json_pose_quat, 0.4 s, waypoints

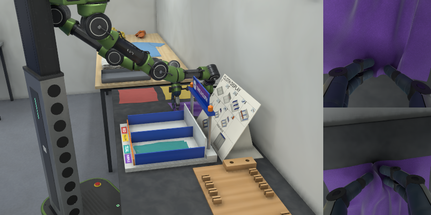R 723 -317 18, 1 -3 -100, -47 -88 2, 14, tips 0 -15 146, 12 13 147, -12 18 147. L 553 -222 18, 1 0 -100, -47 -88 -1, 17, tips 0 21 146, 12 -14 147, -12 -14 147. Base. Camera -574 -1546 795, 56 72 -41, 79 -62 -2
{"right": {"position": [0.723, -0.317, 0.018], "rotation": [0.012, 0.970, -0.244, 0.010], "gripper": 0.014, "thumb": [0.000, -0.015, 0.146], "index": [0.012, 0.013, 0.147], "middle": [-0.012, 0.018, 0.147]}, "left": {"position": [0.553, -0.222, 0.018], "rotation": [0.003, -0.970, 0.242, -0.003], "gripper": 0.017, "thumb": [0.000, 0.021, 0.146], "index": [0.012, -0.014, 0.147], "middle": [-0.012, -0.014, 0.147]}, "base": [0.000, 0.000, 0.000]}

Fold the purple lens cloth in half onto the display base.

{"right": {"position": [0.724, -0.316, 0.016], "rotation": [0.011, 0.970, -0.244, 0.010], "gripper": 0.000, "thumb": [0.000, -0.007, 0.146], "index": [0.012, 0.006, 0.147], "middle": [-0.012, 0.018, 0.146]}, "left": {"position": [0.554, -0.220, 0.016], "rotation": [0.006, -0.970, 0.242, -0.004], "gripper": 0.011, "index": [0.012, -0.006, 0.147], "middle": [-0.012, -0.006, 0.147]}}
